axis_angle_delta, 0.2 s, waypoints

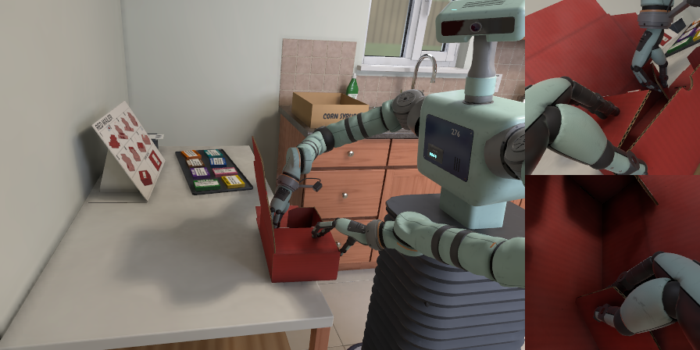R 525 -84 840, 15 -11 -98, 62 79 1, 0, tips 15 35 104, 18 46 105, 6 43 104. L 426 95 888, 28 -46 -84, -75 45 -49, 57, tips 13 -7 107, 18 -73 108, 3 -81 106. Base. Camera 748 828 1359, -18 -91 -36, -98 18 5

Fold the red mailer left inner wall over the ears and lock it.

right position: 0.1 -0.2 -1.1; rotation: -0.36 0.93 0.07 0.7; thumb: 0.3 3.1 -1.9; index: -0.3 -2.2 -1.2; middle: -0.2 -1.0 -0.5
left position: 0.7 -0.1 -0.2; rotation: 0.74 0.57 -0.36 4.2; gripper: 3.9; thumb: 0.0 -0.8 -0.1; index: -0.1 0.1 0.0; middle: 0.0 0.1 0.0
base: 0.0 0.0 0.0
